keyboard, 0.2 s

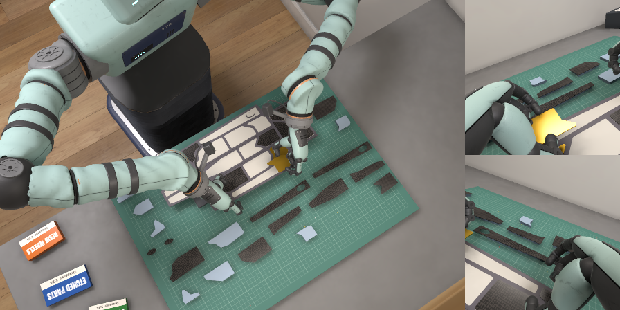R 1 946 173, 39 86 32, 53 8 -84, 32, tips 12 9 91, 13 69 92, 5 37 62. L 120 946 244, -42 87 -27, -52 1 85, 20, tips 14 -16 91, 14 -60 92, 5 -38 55. Base. Camera 1016, 0 96 27, 100 0 0

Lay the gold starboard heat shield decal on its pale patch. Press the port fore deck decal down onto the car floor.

R> d19 s47 k1 q1 l1 L> a15 w39 x15
